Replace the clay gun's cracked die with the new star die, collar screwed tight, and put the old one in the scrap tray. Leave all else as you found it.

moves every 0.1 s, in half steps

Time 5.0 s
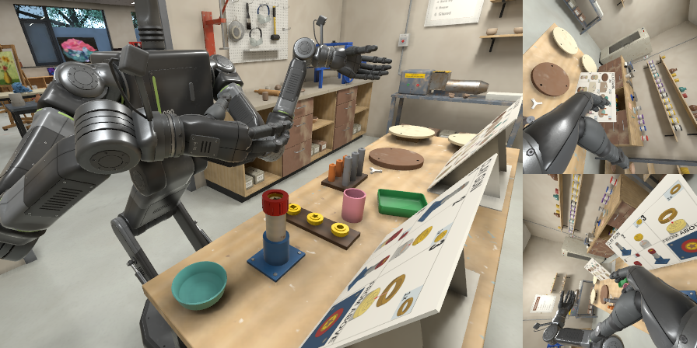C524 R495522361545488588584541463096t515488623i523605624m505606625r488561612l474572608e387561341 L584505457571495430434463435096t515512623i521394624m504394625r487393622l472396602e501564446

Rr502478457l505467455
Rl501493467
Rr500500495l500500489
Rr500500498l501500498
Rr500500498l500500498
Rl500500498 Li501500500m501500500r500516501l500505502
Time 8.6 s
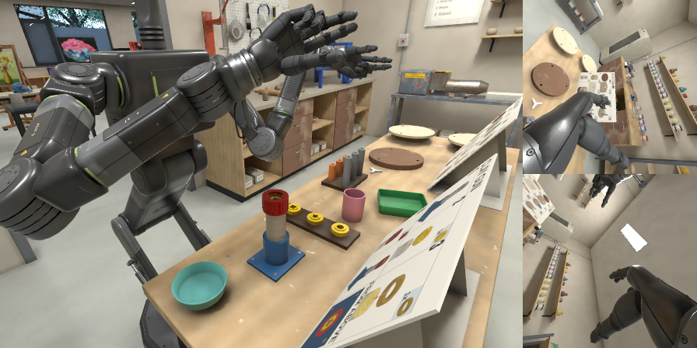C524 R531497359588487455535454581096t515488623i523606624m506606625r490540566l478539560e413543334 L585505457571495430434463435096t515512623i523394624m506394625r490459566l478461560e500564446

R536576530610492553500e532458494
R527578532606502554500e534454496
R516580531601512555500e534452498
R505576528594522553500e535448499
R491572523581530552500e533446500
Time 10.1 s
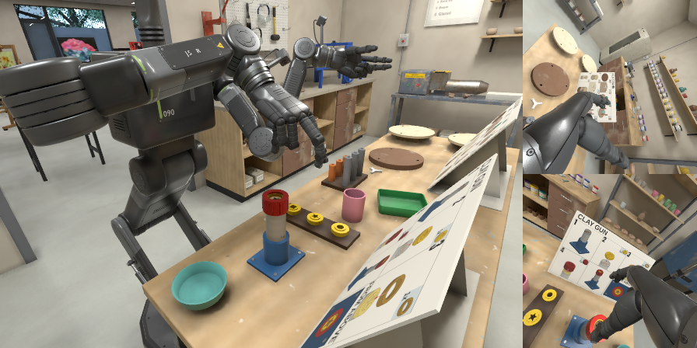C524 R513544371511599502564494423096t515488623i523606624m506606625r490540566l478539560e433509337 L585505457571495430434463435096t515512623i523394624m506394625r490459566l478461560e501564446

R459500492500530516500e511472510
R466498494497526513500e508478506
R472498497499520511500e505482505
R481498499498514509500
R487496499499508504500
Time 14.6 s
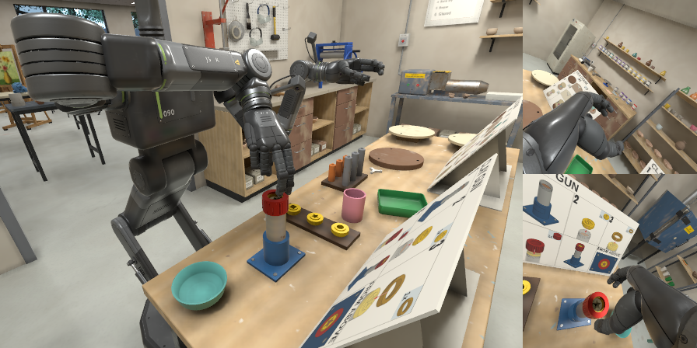C524 R504557369500600500531500405072t515503625i523590626m506590625r490540566l479539560e438499341 L576515451539515409408514463058t515490624i524417625m506417625r490460566l479461560e504584495

R497522503500526498500t500501500i500499500m500498500r500501500l501500500e523490519
R497528503500532500500t500504500i500498500m500497500r500501500e529490524
R497536503500536500500t500499500i500499500m501500500r500500501e532488527
R496538501500536500500e532494527
R498530500500530500500m500501500e527494524
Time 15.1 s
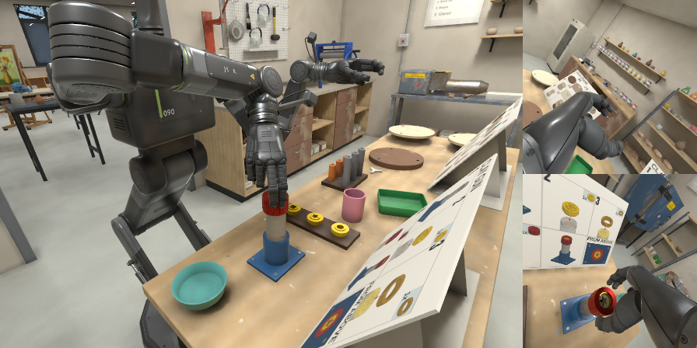C524 R504565370500600500502500400065t515507625i523587626m507587625r490540566l479539560e444496347 L576515451539515409408514463058t515490624i524417625m506417625r490460566l479461560e504584495

R496524499500522500500t500502500i500498500m500497500e518500516
R498510499500514500500t500508500i500492500m500491500
R498502499500508500500t500511500i500489500m500488500
R496500499500508500500t500510500i500490500m500495500
R496498501500508500500t500498500i500495500m499500500
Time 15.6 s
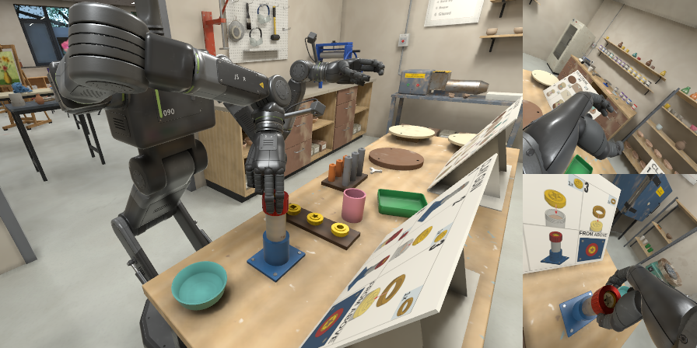C524 R504569369500600500489500401050t515514625i524578626m507579626r490540566l479539560e447497349 L576515451539516409408514463058t515490624i524417625m506417625r490460566l479461560e504584495

Rt500505499i500498499m499496499r500500499
Rt501517497i499492498m499490497r500500497l500500498
Rt502528494i499487498m500485496l500500497
Rt502529494i498485498m500485496r500500497
Rt502530493i498483497m500483496r500500497l501500497
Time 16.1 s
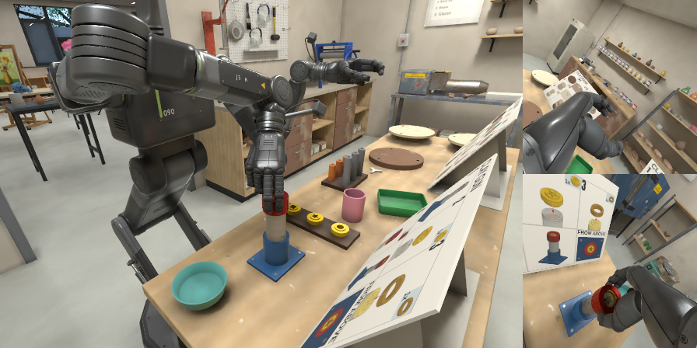C524 R504569370500600500487500401047t515516624i524578625m506578625r490540564l479539558e448497350 L576515451539515409408514463058t515490624i524417625m506417625r490460566l479461560e504584495

Rr500500497
Rt502528493i498484497m500484496r500500497l501501498
R498498500500494500500t502526494i498486497m500485496r500500497l500500498 L496498499501502498500
R498498500500484500500t502524495i498487498m500486497l500500498 L494500500505504497500
R498498500500468500500t501522496m500487497r500501497l500500498 L493504498509508494500
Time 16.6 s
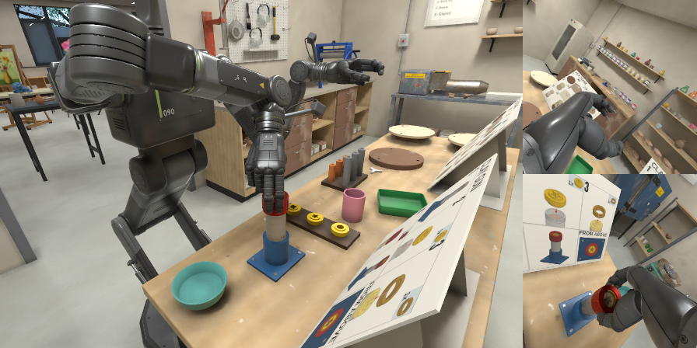C524 R504569370500600500492500400047t516516624i524578625m505578625r490540559l479539554e447497349 L575515451538516409408516464058t515490624i524417625m506417625r490460566l479461560e503584496

R498498500500454500500i499488498m501488497l500501498 L490506494514512490500
R498498500500434500500t497521496e460482473 L487510491519518487500
R498498500502412500500t495521496m501489497r499501499l500501499 L485512489523520484500
R498498500502398500500t494521496l500501499 L483514488524522482500
R498498500500390498500r500501499e413496450 L482514486526524481500
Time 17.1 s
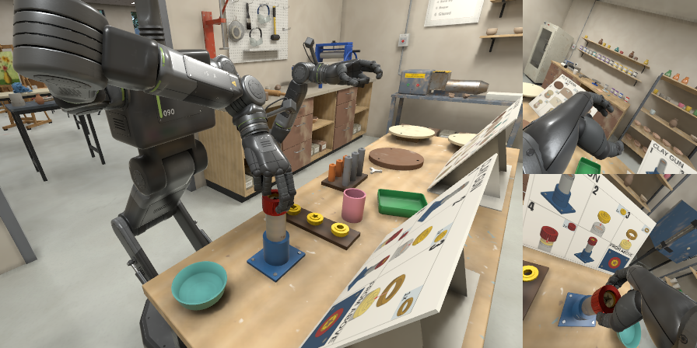C524 R504569369499600500544501410047t517515625i524577625m506578625r490541557l479541552e435494341 L573518449529527408407530480058t515490624i524417625m506417625r490460566l479461560e504583507

R496498501500392498500 L482514486526524481500
R496498499500390500500 L483514488526522481500
R496498499500398500500t501521496i498489499r499501499l500501500e427504471 L483514488525520483500
R496498499502414500500e451488487 L485510489521518484500
R496498499502424501500 L487510491517518487500
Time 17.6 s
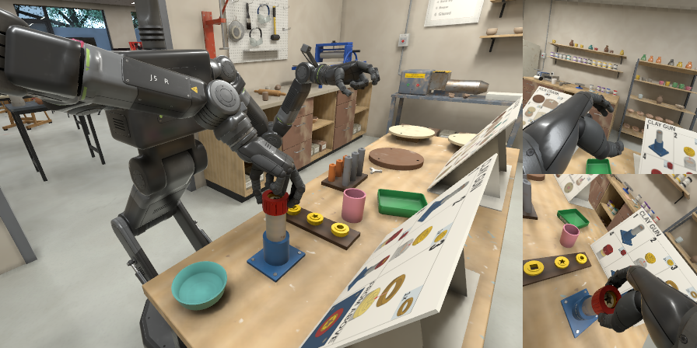C524 R504569370500600499598500482047t513515624i524577625m506578625r490542556l478542551e416493333 L568523446516544412411546506058t515490624i524417625m506417625r490460566l479461560e506579519

R496498499502430501500 L488508493515516488500
R497498497502434500500e489502497 L488506493515514488500
R497500497502438500500t503521496 L487506491516512490500
R498498499500438500500 L487506491516512490500
R498498499500434500500 L487508491515514488500
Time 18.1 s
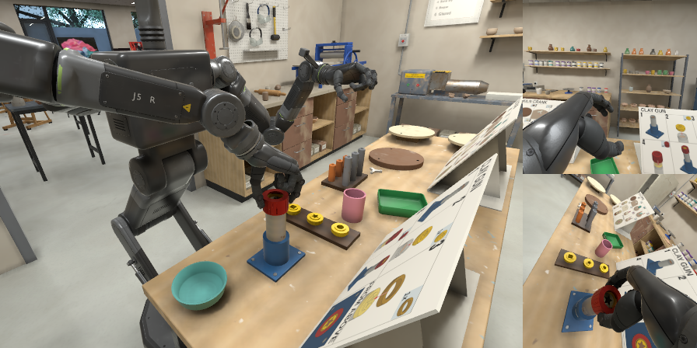C524 R504568370500600500589500546048t515515624i524577626m506578625r489543556l478542551e414497331 L565527444510556418419553526058t515490624i524417625m506417625r490460566l479461560e509575524

R498498499500428502500e519556495 L487508491517516487500
R498498499500422502500 L487510491517516487500
R498498499500408500500e552546512 L484510487521520484500
R498498499500396500500 L482514486525522483500
R498498500500390500500e587526536 L482514484527522483500
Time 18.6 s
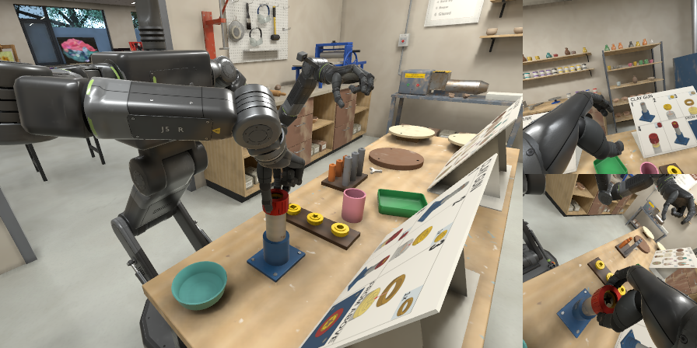C524 R504568370500600500534500594047t516515624i524577626m506578625r489543556l478542551e424510332 L562531441505569428432556548058t515490624i524417625m506417625r490460566l479461560e513570529

R498498500500390500500 L482514484526522481500
R498498500500390500500e594506555 L480514485526524481500
R498498500498392500500 L480514486526522481500
R498498500498390500500t499521496m501488497 L478514487526522481500
R498498500498400500500t499515498i499492499m501492498e569494559 L478514485526524481500
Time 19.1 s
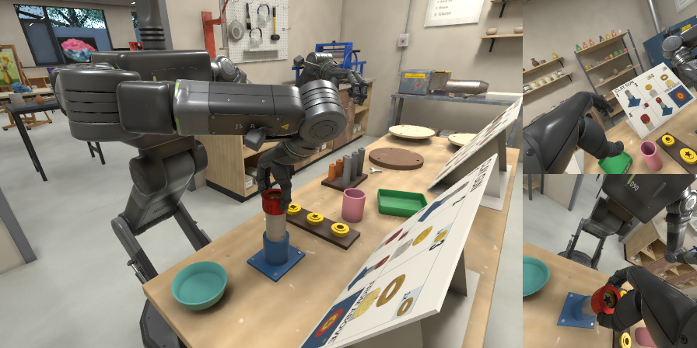C524 R504568370500600501442499581048t516515624i524577626m506578625r489543556l478542551e446513345 L558536438505584445454551573058t515490624i524417625m506417625r490460566l479461560e518561532

R498498500498438500500t500505500i500498500m500498500 L480514485525524483500
Rt500499500i500501500m499501500 L479514483524522482500
R498498499498500499500i500502500m499502500 L477516483526522481500
R498498499498516499500t499499500i500502500m500502500 L477516483526522481500
R498498499498554500500t499498500i500503500m500503500 L480516485527522483500
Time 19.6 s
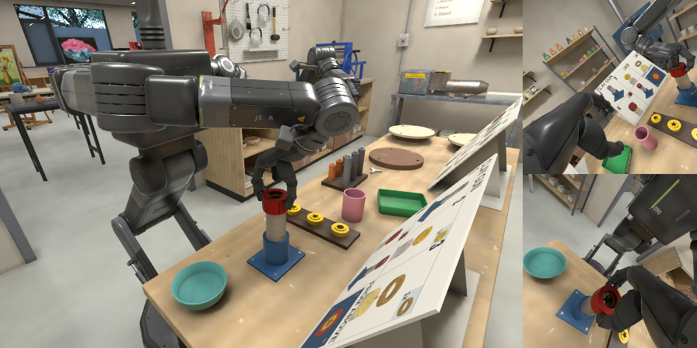C524 R504568370500600501425500566052t516512625i524579626m506580626r489543556l478542551e450512349 L553541434511593464478537590058t515490624i524417625m506417625r490460566l479461560e524554529

R498500500498592500500t500495500i499507500m500506500r500499502l500499501e440500451 L480516485527524483500
R495500497500612500500t500495500r500499504l501498503 L477514483526524481500
R495498497500618498500t500497500i500503500l501498506e405494435 L475516482526524481500
R496496499500620498500r500499506l500499504 L475516484526522481500
R498496500501616498500l500500502e401480453 L478518485524522482500
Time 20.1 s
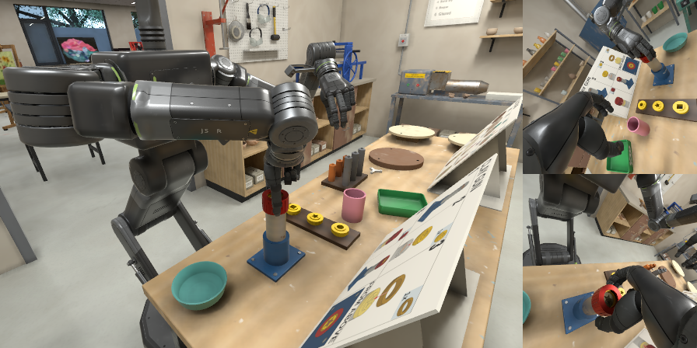C524 R504569369499600499507501600063t516508625i524585626m506586626r490541561l478540556e431511335 L548546431520597484502516599058t515490624i524417625m506417625r490460566l479461560e530550522

R498496500501612498500r500501503l500500502 L483518488521518484500
R498498500501608498500r500500502e426454477 L485522491517516487500
R498498500501594498500r500500502e449438492 L488520495513510493500e504500491
R499496502500578498500l501500501 L493516496507506496500e501506489
R499498502500568498500l501500501 L496512499503504497500
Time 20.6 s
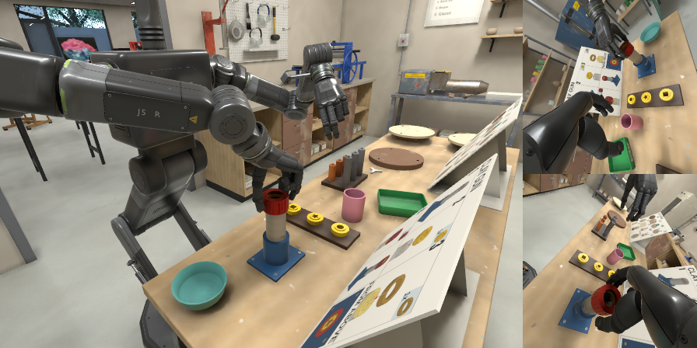C524 R504568369499600500581501559063t516508625i524585626m506586626r490541565l478540558e415499331 L546551429529596494514501599058t515490624i524417625m506417625r490460566l479461560e532549517

R499498502500564498500r500499501 L496512499503504497500
R496496501500558500500l500499501 L498508500
R496496501500556500500e505470511 L498504500
R497498503500556500500e501506498 L498504500
R498500500500562500500e505540488
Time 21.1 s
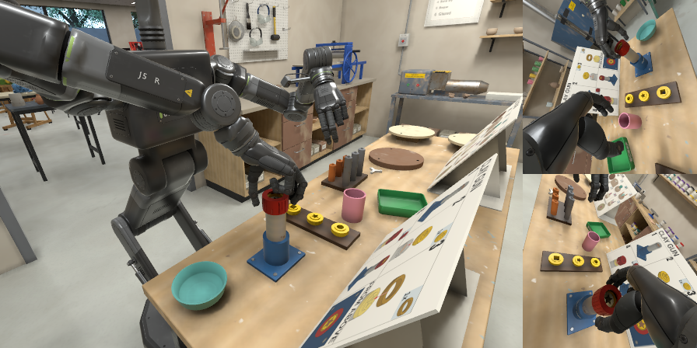C524 R503568370499600500599501511063t516508625i524585626m506586626r490540566l478539559e415488334 L546554429530595495516500599058t515490624i524417625m506417625r490460566l479461560e532550517

R500498500500580498500e517560487 L498502499
R500498498500598498500e541556498
R500496500500608498500 L498498500
R500496502500614498500e590498539
R499498502498616500500
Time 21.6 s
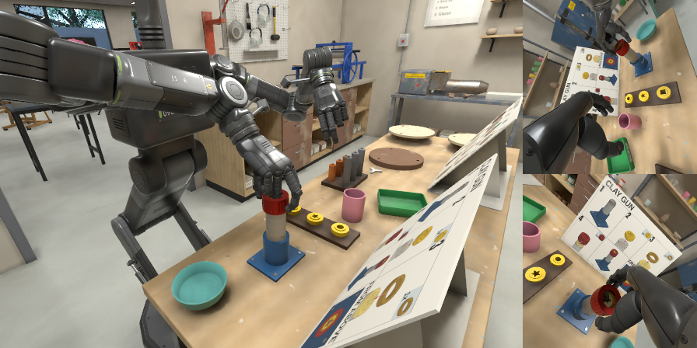C524 R504568369500600501573500432063t516508625i524585626m506586626r490540566l478539559e428497336 L546554429530595495516500599058t515490624i524417625m506417625r490460566l479461560e531550517

R499498502498614500500t499502500m501497500e598492560
R499498502500616502500t499508500i500494500m501495500
R496498501499610502500t500509500i500491500m500495500e577498559
R494498501499576502500t500504500i500497500m500495500e551490545
R496496501498538500500t500499500i500496500m500495500
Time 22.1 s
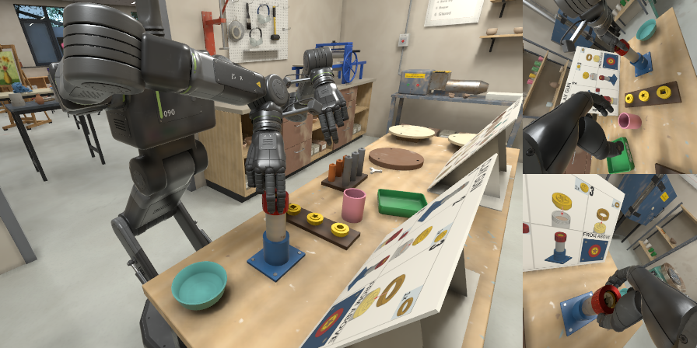C524 R504568370500600500491500400051t515514625i524580626m506580626r490540566l478539559e447496349 L546554429530595495516500599058t515490624i524417625m506417625r490460566l479461560e532550517

R496498499t501509499i499494499m500495499r500500499l501500499e506490509
R496498499502494500500t502522496i499488498m500491497r500500497l501501498e499488502
R498498500500452502500t503530493i498485497m499487496l501501497
R498498500500410502500t502526495i499487498m499489497r500500497
R498496499500388500500t501524495m500488497r500500497l501500498
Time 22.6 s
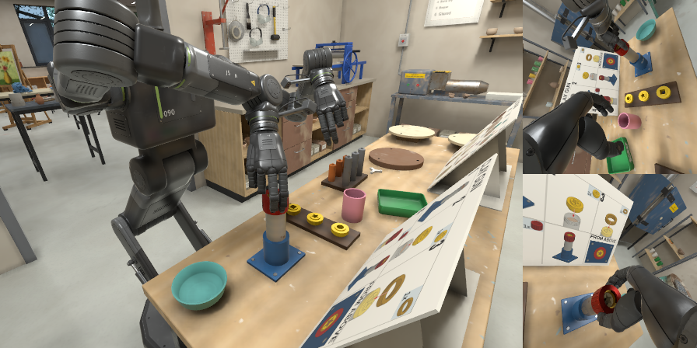C524 R504568370499600500518500402048t515515624i524578626m506578625r490540563l479540556e443493346 L546554429530595495516500599058t515490624i524417625m506417625r490460566l479461560e532550517

R498496499502384500500t501521496i499488498m500490498r500500497l500500498
R498498499500382500500t501518497i499490498m500492498r500500497l500500498
R498498500500384500500t500515498i499491499m500493499r500501497l500500498e405510450
R496498501501392498500t500514498i499492499m500494499r500501497l500501498
R496498501502400500500t500513498l500501498e430498474
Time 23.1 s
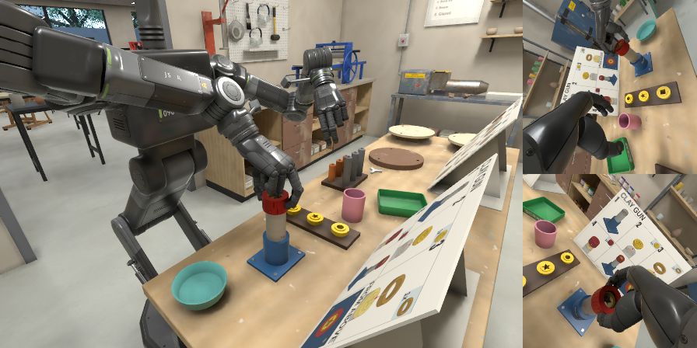C524 R504568370499600499589501455048t515515624i524578625m506578625r490540559l479540554e420495333 L546554429530595495516500599058t515490624i524417625m506417625r490460566l479461560e531550517

R496498501502410500500m500494499r500501498l500501498
R496498499502424500500i500492499
R496498499502432500500r500501499l500501499
R498498499500436500500
R498498499502436501500e500528494
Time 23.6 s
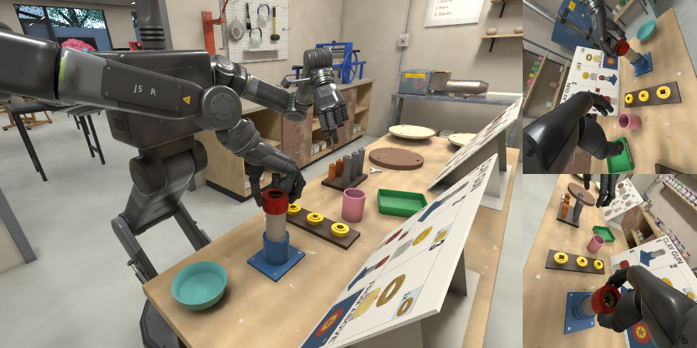C524 R504568370500600499595500531048t515515624i524578625m506578625r490542557l478542551e413496331 L546554429530595495516500599058t515490624i524417625m506417625r490460566l479461560e532550517

R498498500502436501500t500513498i499491499r500501499
R498498500502436501500
R498498500500430500500
R498498500500416500500e543546508
R498498500500402500500
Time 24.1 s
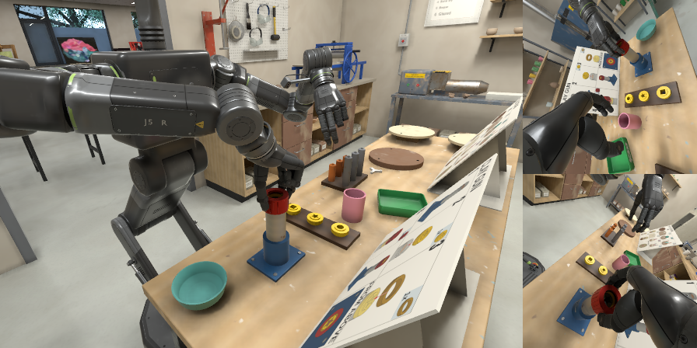C524 R504568369500600499566500575048t515515624i524578625m506578625r490542556l478542551e418507330 L546554429530595495516500599058t515490624i524417625m506417625r490460566l479461560e532550517

R498498500500390502500e582530531
R498498500500384502500
R498498500500382500500e602510555
R498498500500384500500
R498496500498390500500
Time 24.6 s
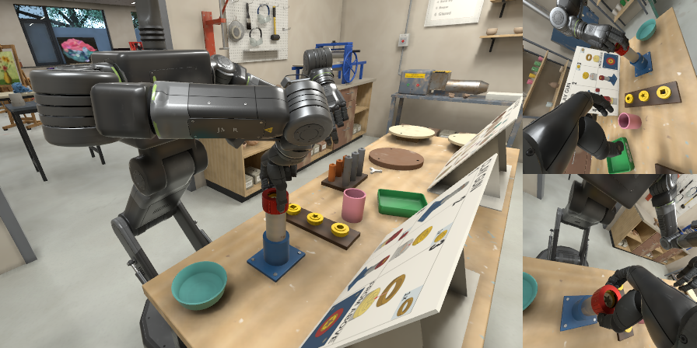C524 R504568369500600501464499593048t514515624i524578625m506578625r490542556l478542551e440513341 L546554429530595495516500599058t515490624i524417625m506417625r490460566l479461560e532550517

R498496500498402500500e572496558
R498496500498432500500
R498496500498464500500
R498498499498484499500
Rt498514498i499492499r499501500
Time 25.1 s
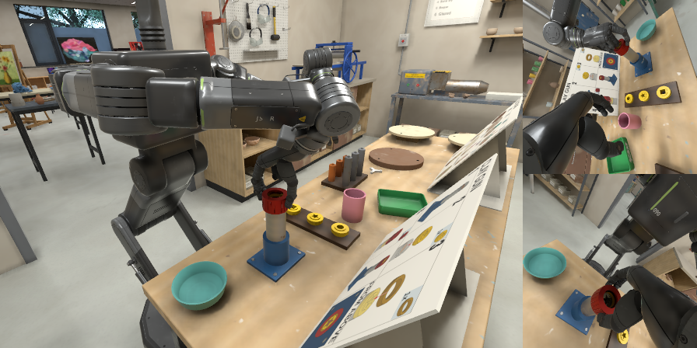C524 R504568370500600501423499564048t515514624i524578625m506578625r490542556l478542551e451512350 L546554429530595495516500599058t515490624i524417625m506417625r490460566l479461560e532550517

hold
R498498500498500500500
hold
hold
Rt500507500i500496500m500497500
Rt500499500i500499500m500499500
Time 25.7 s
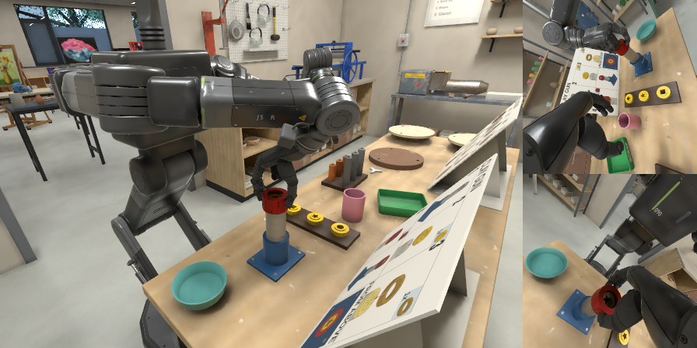C524 R504568370500600500422500562049t514514624i524578626m506578626r489543556l478542551e451512350 L546554429530595495516500599058t515490624i524417625m506417625r490460566l479461560e532550517

R498498500500504500500i500501500m500501500
R498498500500514500500t500499500i500502500m500502500
R498498499500550498500t500499500i500502500m500503500e470502472
R496498499500588498500t500497500i500503500m500503500e444500450
R495498497500612500500t500495500i500505500m500505500r500498503l501498502
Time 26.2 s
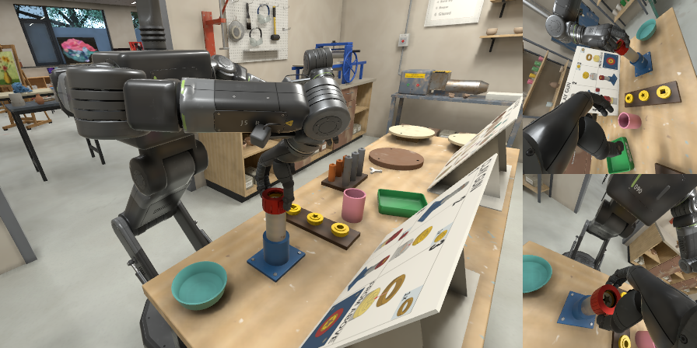C524 R504568370500600499455501589056t514511624i524581626m506582626r489543556l478542551e445512345 L546554429530595495516500599058t515490624i524417625m506417625r490460566l479461560e532550517

R495498497502618500500t500496500r500499503l500499502e408498437
R496498499501618498500t501498500i499503500r500498506l501498506
R496496501501616498500r500500504l500500504e403478452
R498496500501612498500l501500502
R498496500501608498500r500500502l500500502
